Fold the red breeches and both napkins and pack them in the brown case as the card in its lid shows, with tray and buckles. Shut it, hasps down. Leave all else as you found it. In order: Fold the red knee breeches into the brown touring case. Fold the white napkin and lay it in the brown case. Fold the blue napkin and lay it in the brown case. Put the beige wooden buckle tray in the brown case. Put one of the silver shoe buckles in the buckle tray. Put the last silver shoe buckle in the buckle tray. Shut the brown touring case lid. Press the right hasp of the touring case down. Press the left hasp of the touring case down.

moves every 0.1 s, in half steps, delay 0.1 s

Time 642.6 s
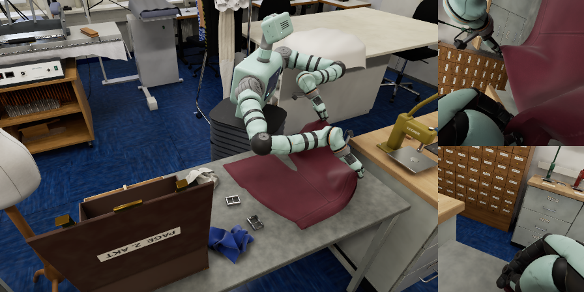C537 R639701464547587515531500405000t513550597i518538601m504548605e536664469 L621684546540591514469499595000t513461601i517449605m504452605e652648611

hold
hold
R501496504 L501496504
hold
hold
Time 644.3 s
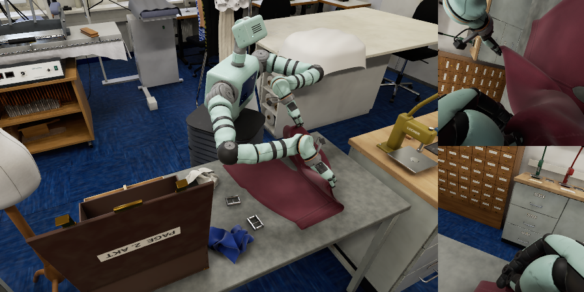C537 R603701450548586516531500405000t513550597i518538601m504548605e501664455 L586684532540591514468499595000t513461601i517449605m504452605e617648597

B474468500
B481477500
B489487500
hold
hold
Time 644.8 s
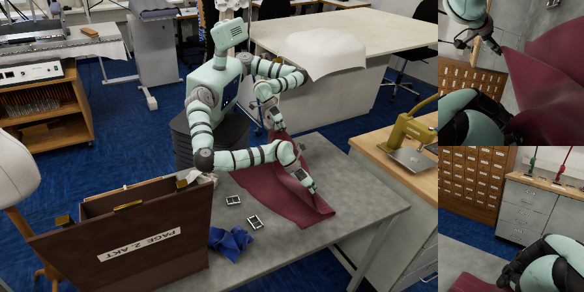C537 R584700443548586516531500405000t513550597i518538601m504548605e483664448 L567683524540590514468499595000t513461601i517449605m504452605e599649590

hold
hold
hold
hold
hold
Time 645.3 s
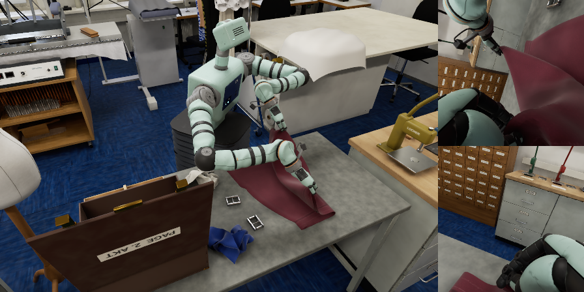C537 R585701443548586516531500405000t513550597i518538601m504548605e482664448 L567684524540591514468499595000t513461601i517449605m504452605e598648589

hold
hold
hold
hold
hold
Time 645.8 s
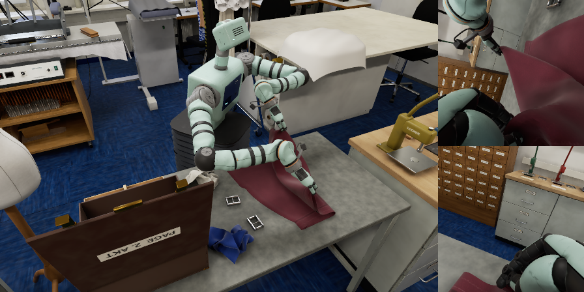C537 R585701443548586516531500405000t513550597i518538601m504548605e483664448 L568684524540591514468499595000t513461601i517449605m504452605e598648590

hold
hold
hold
hold
hold
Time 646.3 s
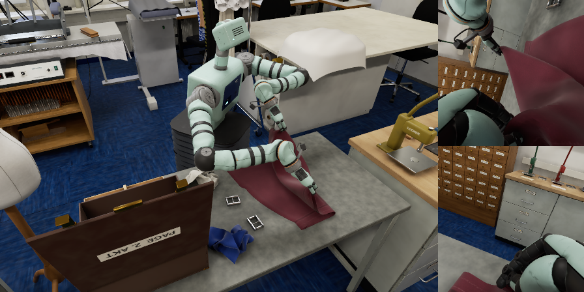C537 R585701443548586516531500405000t513550597i518538601m504548605e483664448 L568684524540591514468499595000t513461601i517449605m504452605e598648590

hold
hold
hold
hold
hold
R502496503 L502496503 B499499500
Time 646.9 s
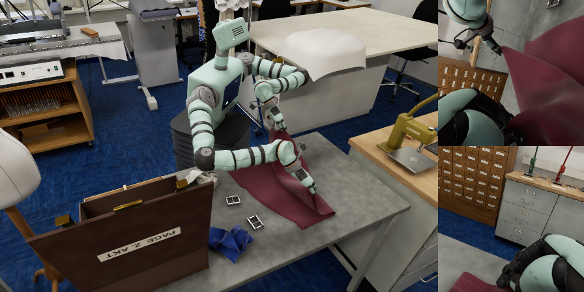C537 R585701443548586516531500405000t513550597i518538601m504548605e483664448 L567684524540591514468499595000t513461601i517449605m504452605e598648590

R505496504 L506496506 B497497501
R506496506 L506498506 B496496501
R506496506 L508496504 B496495501
R511496505 L513496505500502500500 B495494502
R514496507500502500500 L517498508 B493493503
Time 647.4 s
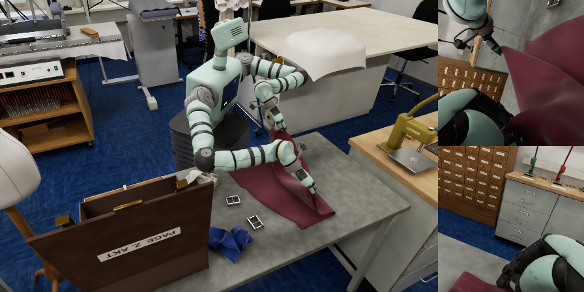C537 R585701443548586516531500405000t513550597i518538601m504548605e483664447 L568684524540591514468500595000t513461601i517449605m504452605e597649591

R517494508 L518498509 B492492503
R514494507 L518496509 B492491502
R516496506 L519496507 B491490502
R520496506499502498500 L523496506500502500500 B490490503
R522496507 L524496508 B490489504
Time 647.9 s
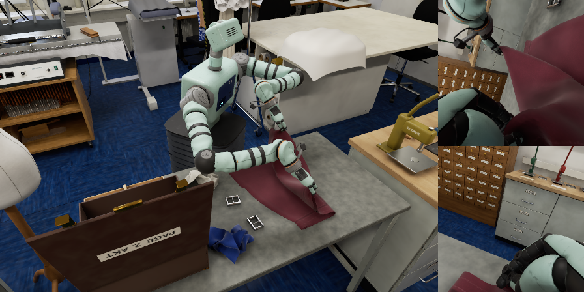C537 R585701443547587516531500405000t513550597i518538601m504548605e483666446 L568684524540591514468499595000t513461601i517449605m504452605e593651595

R521496510 L525498510 B490489504
R523496509500502500500 L527496509499500498500 B489489504
R523494509 L525496510499502498500 B489488503
R520494509 L526496512 B489488503
R520496506500502500500 L524496508500502500500 B489488504
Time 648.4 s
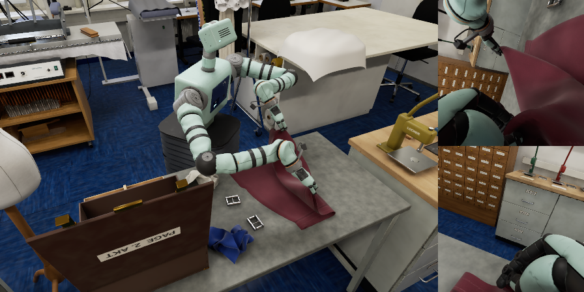C537 R586701443548586516531500405000t513550597i518538601m504548605e483667446 L568684525540591514468500595000t513461601i517449605m504452605e586654600

R521496508 L524498508 B489489504
R521496508 L524498508 B490489503
R520496509497502499500 L525496510e502516518 B490489503
R519496507 L524496509500502500500 B491490503
R516496507 L519498507 B492491503
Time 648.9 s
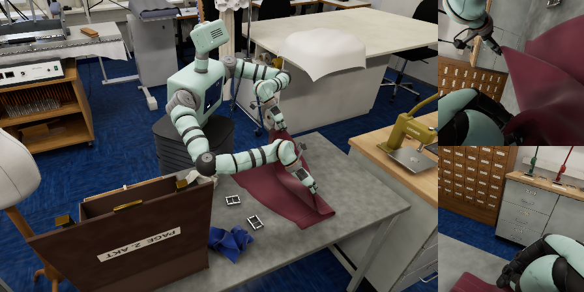C537 R586701443548587516531500405000t513550597i518538601m504548605e483668446 L568684525540591514468499595000t513461601i517449605m504452605e579657604

R516496507 L518496506 B492492502
R513496506500502500500 L516496507 B493493502
R509494506 L511496507 B494494502
R509496506 L510498505 B495495502
R508496505 L508498505 B496496501
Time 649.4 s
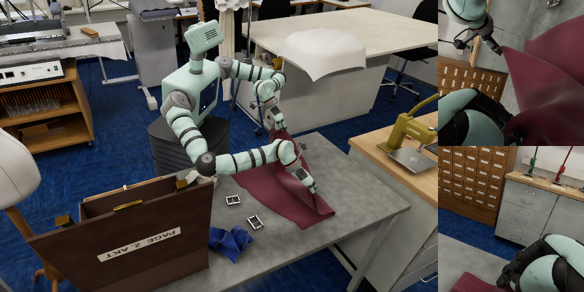C537 R585701443548587515531500405000t513550597i518538601m504548605e483669446 L568684525540591514468499595000t513461601i517449605m504452605e573658607

L505496504
R501496502 L502496503 B499499501
hold
hold
hold
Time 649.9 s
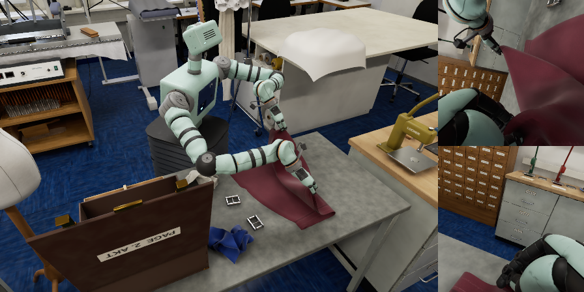C537 R586701443548587516531500405000t513550597i518538601m504548605e483669446 L568684525540591514468499595000t513461601i517449605m504452605e572658607

hold
hold
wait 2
L497498502
R497496502 L487498498
R495498499501498497500 L477498493501502497500
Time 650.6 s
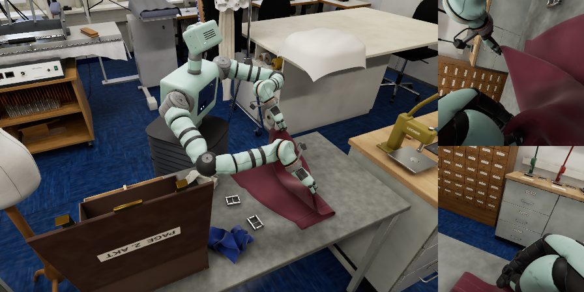C537 R586701443548587515531500405000t513550597i518538601m504548605e483669446 L568684525540591514468499595000t513461601i517449605m504452605e572658607

R491502496 L464500487501504495500
R488504496502496496500 L451502481502504492500
R485506495501496495500 L442506477502504492500
R483508494501496495500 L438510474502506492500
R481508492503494493500 L438514474501506490500
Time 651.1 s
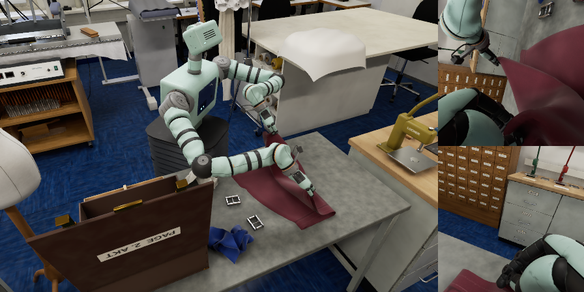C537 R583703442550585518534500406000t513550597i518538601m504548605e480670445 L556686519546588514471500596000t513461601i517449605m504452605e570657598

R481510492503494493500 L439518476501506490500
R483512494501496495500 L440520478504506491500
R483512494501496495500 L443520478502506492500
R481514492501494495500 L445522482502504492500
R481514492503494493500 L448526483502504492500
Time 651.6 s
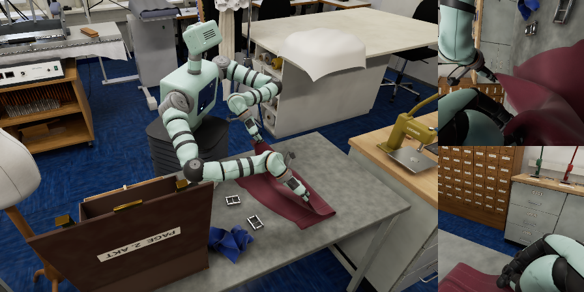C537 R579707439554581522538500408000t513550597i518538601m504548605e472672442 L540692512555583513477500597000t513461601i517449605m504452605e564658582

R480516494503494493500 L449532482500504493500
R480520494501494495500 L450536483500502493500
R478520495503496493500 L451542485500502493500
R477522493503494493500 L454548486500504493500
R477524493503494493500 L457550486500504493500
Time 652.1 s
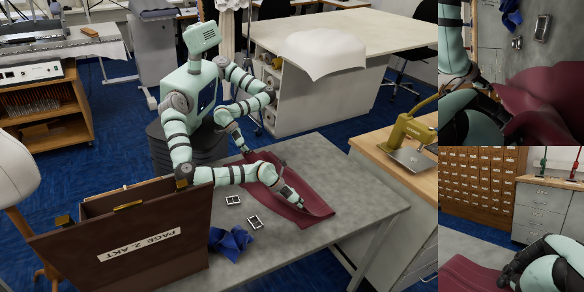C537 R573713437557577527543500410000t513550597i518538601m504548605e464674441 L527703506561578513479500598000t513461601i517449605m504452605e555663570

R477524493503496493500 L458550485500502493500
R475524494503496493500 L458550485501502495500
R477526493503496493500 L461548486501502497500
R478526495503498493500 L468544489
R481524495501500495500 L473538490
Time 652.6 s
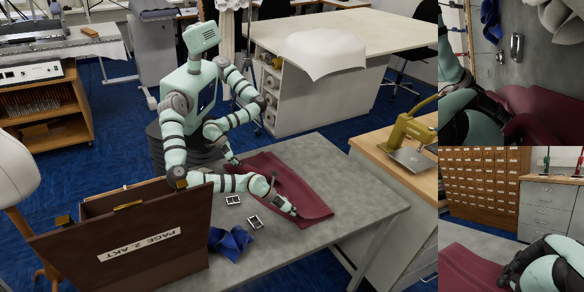C537 R567721434560573532547500412000t513550597i518538601m504548605e457678441 L516717501566574513481500598000t513461601i517449605m504452605e544671562

R485518498502500496500e489506502 L480528494
R490510499e496502500 L486520497e486520499
R492504498e498502501 Le492516502
R497500502499500498500e501502502 L497500502
hold
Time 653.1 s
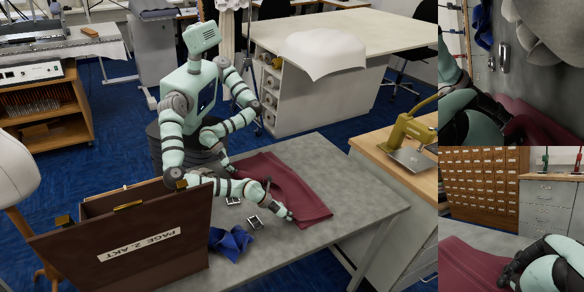C537 R564725433562571533547500412000t513550597i518538601m504548605e453680441 L512724500565575513481500598000t513461601i517449605m504452605e538677560

R500496504500500500500
R500498504
L501496502499500498500
hold
R504494502 L502492503
R508486505498500504500 L506482506
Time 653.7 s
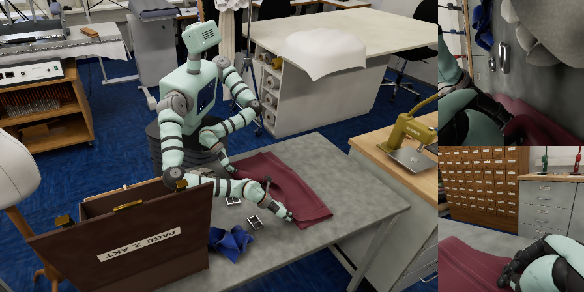C537 R564725433563571533547500412000t513550597i518538601m504548605e453680441 L512724500566574513481500598000t513461601i517449605m504452605e538676560

R515478505496502509500 L512470509
R521470504494502513500 L519460512499500503500
R525462506492502514500 L521450515
R529456506491502517500 L525444518
R532456506491502520500 L530442519501500502500
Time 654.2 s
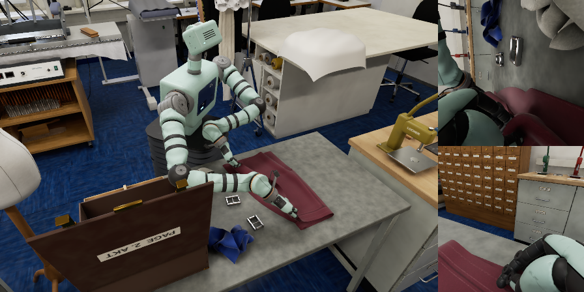C537 R569720434556577529546500411000t513550597i518538601m504548605e460676440 L516716502565575512481500598000t513461601i517449605m504452605e543674563

R534458510491502520500 L536444521499500503500e537470520
R534460510492502514500 L538448521
R534462510495502508500 L538450521500498500500
R534464510498504504500 L538450521
R532466511 L539450523e532466525
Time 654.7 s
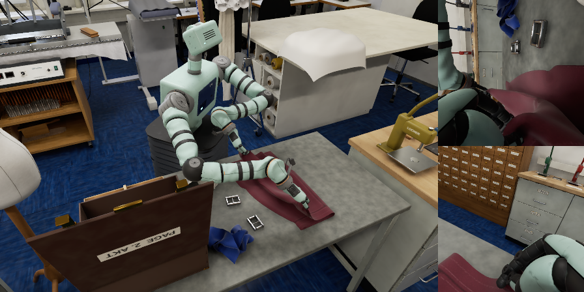C537 R578710435545586523544500410000t513550597i518538601m504548605e473669442 L526701507563577512481500598000t513461601i517449605m504452605e553667569

R533466513 L542452524499496498500e536444525
R536468513499502498500 L545454524e535444530
R535468512499504498500 L548456525
R536470513500504500500 L550458526502498499500
R534472514 L548462525502496499500
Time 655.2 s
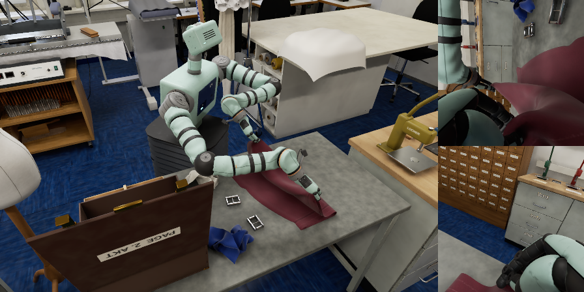C537 R588702437546586521541500409000t513550597i518538601m504548605e483666446 L539689513563576512480501598000t513461601i517449605m504452605e563656578

R531476512497502499500 L542468524
R523482512 L536474521500498500500
R518486510500502500500 L525480515
R509488507500502500500 L515488510
R502492503
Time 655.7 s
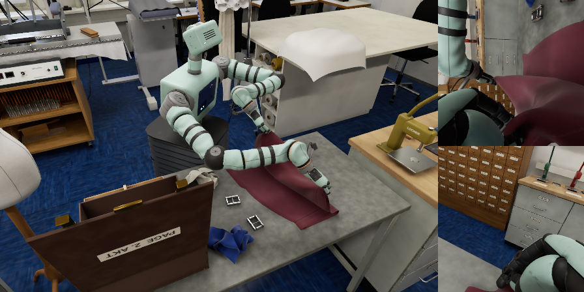C537 R597697440546587520540501408000t513550597i518538601m504548605e492664450 L550681518563576514478500598000t513461601i517449605m504452605e568651588

hold
L497496502
hold
hold
hold
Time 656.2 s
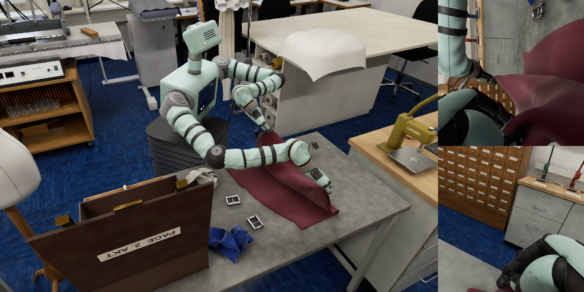C537 R597696440546587520539500408000t513550597i518538601m504548605e492664451 L551681518563576514478500598000t513461601i517449605m504452605e568651589

hold
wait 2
R500492504 L510488508
R505488509 L524478513498498501500
R512486512 L538470521499496503500
R514484512 L549466527499496503500
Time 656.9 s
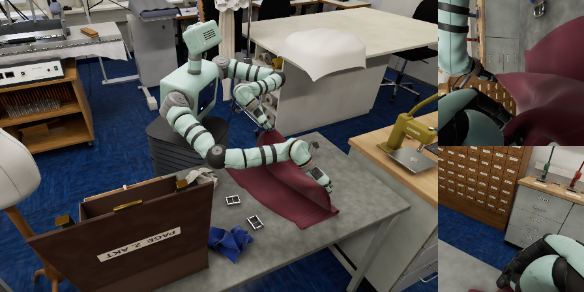C537 R598696441546587520539500408000t513550597i518538601m504548605e493663451 L554679519563577514477500597000t513461601i517449605m504452605e569650592

R517482513 L556468527498496504500
R517482513 L557474529498496504500
R518484515 L559482528499496503500
R520486514 L559488528500496504500e506516548
R522486513 L559490528499496505500
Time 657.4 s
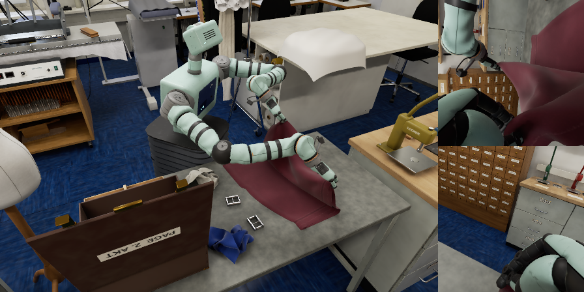C537 R603692444546587520539500408000t513550597i518538601m504548605e498661455 L569672527559579516474500597000t513461601i517449605m504452605e573649606

R521486515 L559492528498496504500
R517490513 L548494522498496504500
R512492509 L534496517
R503494505 L517496509
hold
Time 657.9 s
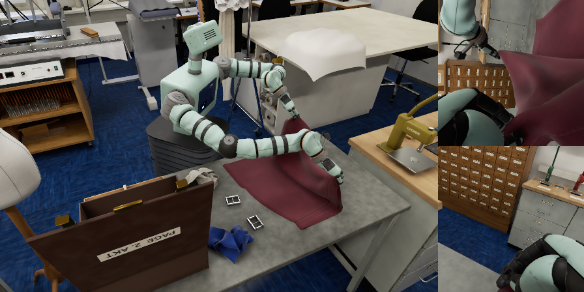C537 R609690447546587520539500408000t513550597i518538601m504548605e504659460 L584671533555582516471500596000t513461601i517449605m504452605e573652616

hold
hold
hold
hold
hold
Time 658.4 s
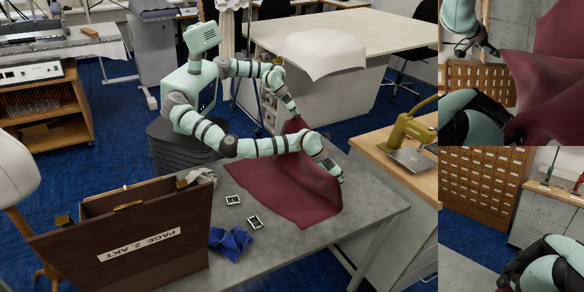C537 R609690447546587520539500408000t513550597i518538601m504548605e504659460 L584671533555582517471500596000t513461601i517449605m504452605e573652617

R496496500 L496496500
hold
hold
hold
hold
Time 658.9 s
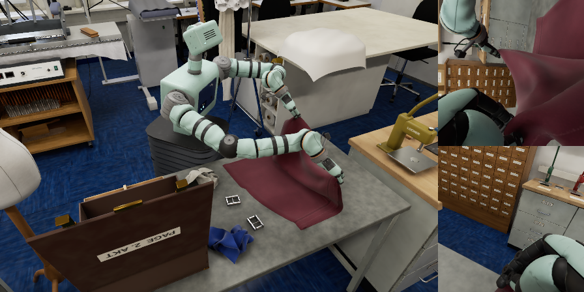C537 R609690446546587520539500408000t513550597i518538601m504548605e504659460 L584671533555582517471500596000t513461601i517449605m504452605e573652617

hold
hold
hold
hold
hold
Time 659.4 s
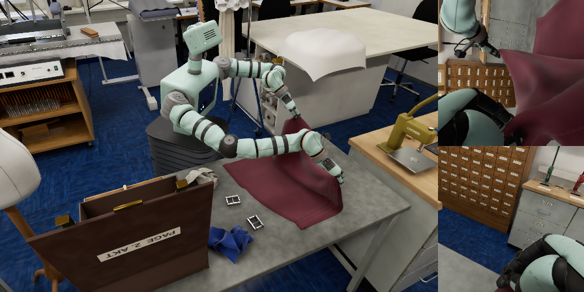C537 R609690446546587520539500408000t513550597i518538601m504548605e504659460 L584671533555582517471500596000t513461601i517449605m504452605e573652617

hold
hold
hold
R493498500 L489502497
R488500496 L480510494
R481504492 L468516489501502497500
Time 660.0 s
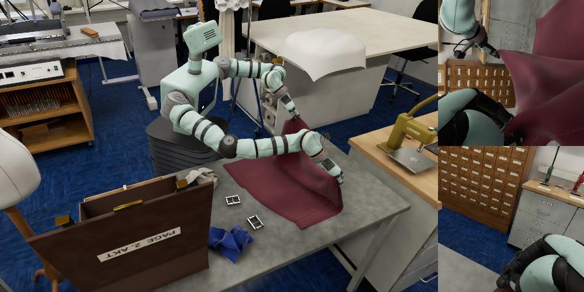C537 R608690446546587520539500408000t513550597i518538601m504548605e504659460 L583672532555582517471500596000t513461601i517449605m504452605e573652616

R476508491e484504484 L457522484502502496500
R471512487e480504482 L451528481501502495500
R470514485 L444532477501504495500
R468516486 L443534478502504496500
R468518486 L443534478502502496500
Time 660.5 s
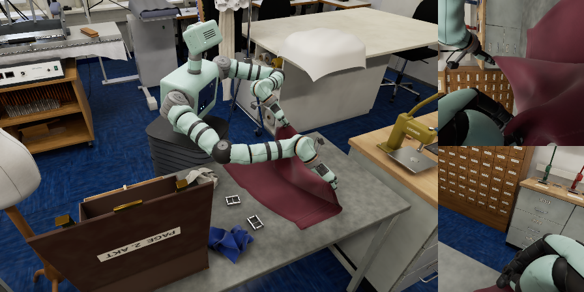C537 R602694443546587520539500408000t513550597i518538601m504548605e498661455 L571681527559579516474500596000t513461601i517449605m504452605e572656608

R467520485 L443534478500502496500
R465522484 L443534478500504496500
R464522487 L444536477501504495500
R467522487500500500500 L444536477501502495500
R467522487 L445536479501502495500
